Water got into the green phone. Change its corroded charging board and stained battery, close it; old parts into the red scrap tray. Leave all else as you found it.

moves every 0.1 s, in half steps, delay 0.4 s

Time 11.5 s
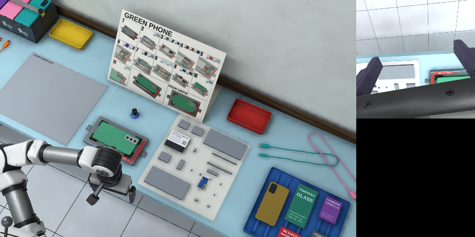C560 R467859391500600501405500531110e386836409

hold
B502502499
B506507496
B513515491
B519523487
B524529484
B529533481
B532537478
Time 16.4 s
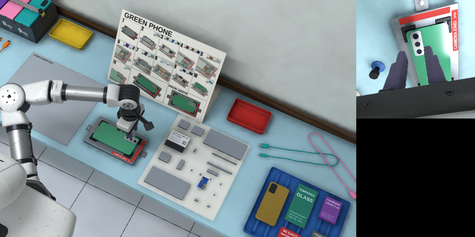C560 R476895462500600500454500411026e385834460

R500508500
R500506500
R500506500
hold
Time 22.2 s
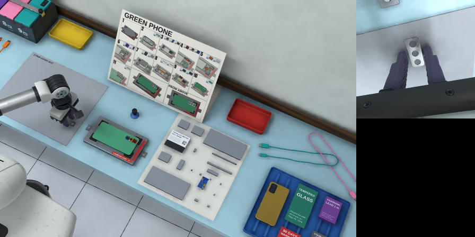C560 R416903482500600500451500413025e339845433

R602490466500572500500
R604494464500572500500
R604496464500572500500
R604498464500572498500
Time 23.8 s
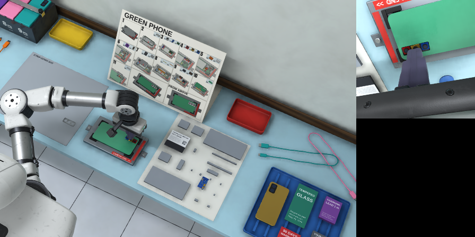C560 R476897462500600500412500547000e385846462

R498508500
R500518498
R500520498
R500516498
R500510500
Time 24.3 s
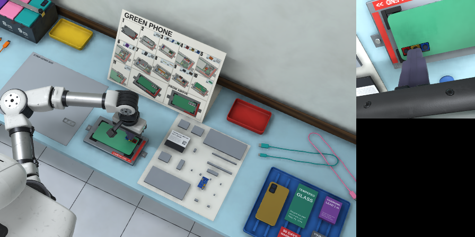C560 R475898462500600500412500547000e384847462

R500506500
R500504500
hold
hold
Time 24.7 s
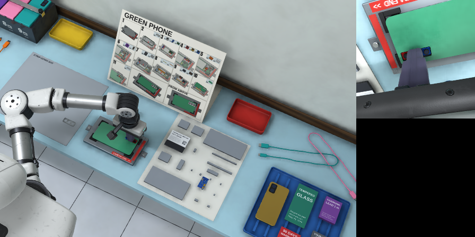C560 R475901462500600500412500547000e384848463

R500490500
R500480500
R498478502500492500500
R494486501500480500500
R488494500500458502500
R484496502500438502540
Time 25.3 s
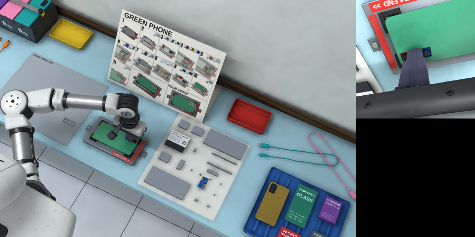C560 R475899462500600500412500547000e384847463

R479498503500430500540
R475498503500430500540
R473498502500430500540
R471500502500428500540
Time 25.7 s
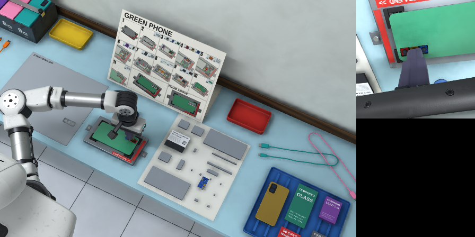C560 R474897462500600500404500526000e382845462

R473500502500428500540
R475500503498430500540
R477500503498430500528
R482502501500430502500
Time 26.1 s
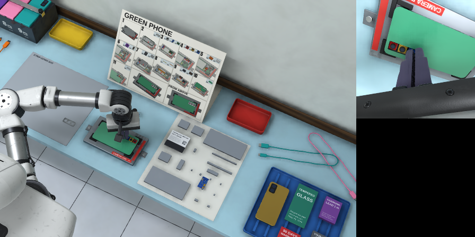C560 R468897462500600500403500475016e376841459

R486504500500440502500
R490504501500452500500
R494502501500472500500
hold
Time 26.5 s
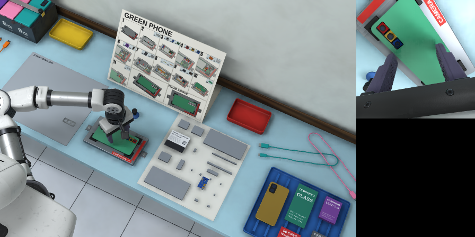C560 R463897463500600500434500425066e372837456

hold
R500510500500498500500
R498520502500496500500
R498520500
